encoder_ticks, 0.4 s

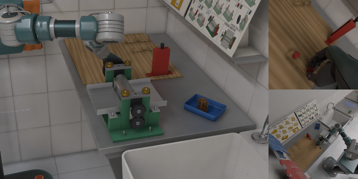R joints 98 28 -125 117 37 -57 100, 487 2 886, 0 1 -100, 97 24 0, 9, tips 15 34 124, 24 58 126, 6 58 125, -10 40 64, -21 40 58. Torso joints 718. Base. Camera -19 -1477 1739, 33 79 -51, 93 -36 6
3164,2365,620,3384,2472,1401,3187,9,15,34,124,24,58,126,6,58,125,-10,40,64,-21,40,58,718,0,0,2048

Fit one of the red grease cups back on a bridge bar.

3197,2376,636,3403,2514,1394,3165,0,17,53,117,22,48,122,6,49,121,-10,40,61,-21,40,54,718,0,0,2048
